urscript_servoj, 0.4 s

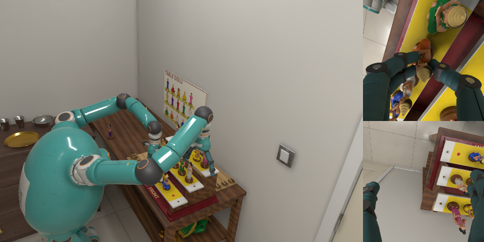R joints 126 92 -81 80 109 -115 -85, 441 -442 1205, 1 1 -100, -24 97 0, 126, tips 0 -75 145, 12 75 146, -12 74 146. L joints 121 26 -85 89 -74 80 108, 415 -90 985, 1 0 -100, 93 38 1, 9, tips 0 13 145, 12 -12 147, -12 -15 146. Torso joints 454. Base. Camera -173 -1219 1907, 49 75 -45, 85 -53 5
servoj([2.1911, 1.6054, -1.4058, 1.3971, 1.8987, -2.0102, -1.4790]) # right
rq_move(0) # right
set_thumb([0.000, -0.075, 0.145]) # right
set_index([0.012, 0.075, 0.146]) # right
set_middle([-0.012, 0.074, 0.146]) # right
servoj([2.1068, 0.4523, -1.4899, 1.5467, -1.2883, 1.4046, 1.8904]) # left
rq_move(236) # left
set_thumb([0.000, 0.013, 0.145]) # left
set_index([0.012, -0.012, 0.147]) # left
set_middle([-0.012, -0.015, 0.146]) # left
set_torso([0.454])
set_base([0.000, 0.000, 0.0000])

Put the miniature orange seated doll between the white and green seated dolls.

servoj([2.1908, 1.6048, -1.4059, 1.3956, 1.8984, -2.0102, -1.4800]) # right
set_thumb([0.000, -0.076, 0.145]) # right
set_index([0.012, 0.074, 0.146]) # right
set_middle([-0.012, 0.074, 0.147]) # right
servoj([2.1051, 0.4498, -1.4916, 1.5467, -1.2909, 1.4019, 1.8919]) # left
rq_move(231) # left
set_thumb([0.000, 0.015, 0.145]) # left
set_index([0.012, -0.014, 0.147]) # left
set_middle([-0.012, -0.017, 0.146]) # left
set_base([0.000, 0.000, 0.0001])
